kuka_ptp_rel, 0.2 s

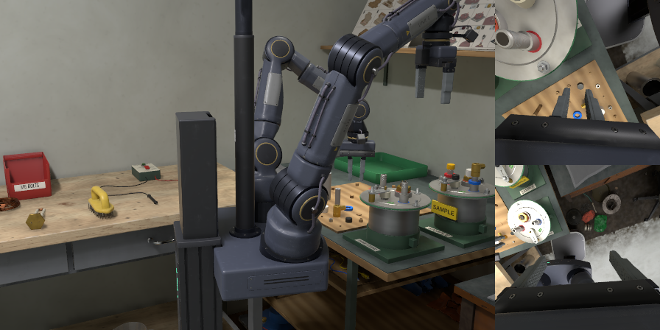R joints -18 17 16 59 -23 114 25, 413 -162 495, 0 0 -100, 0 -100 0, 110. L joints 5 14 11 115 -27 56 -89, 386 221 186, 0 0 -100, -94 35 0, 25. Torso joints 567. Base. Camera -293 -1360 655, 19 95 -25, 98 -20 -1

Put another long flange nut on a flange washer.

L: PTP_REL {A1 1.06, A2 -0.66, A3 -4.45, A4 4.35, A5 -0.71, A6 -5.61, A7 15.44}
